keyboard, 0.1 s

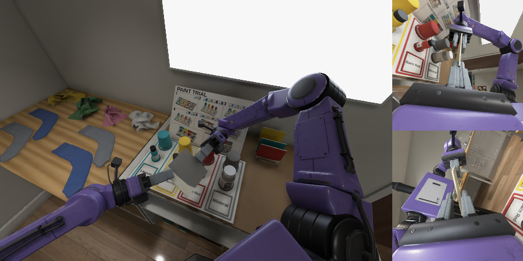R 7 454 314, -60 0 -80, -40 86 30, 22. L -86 437 243, 84 22 50, 41 -86 -30, 2. Base. Camera 684, 0 70 71, 100 0 0

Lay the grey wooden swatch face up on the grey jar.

R> d13 f3 w6 i2 l3 L> a1 s2 x2
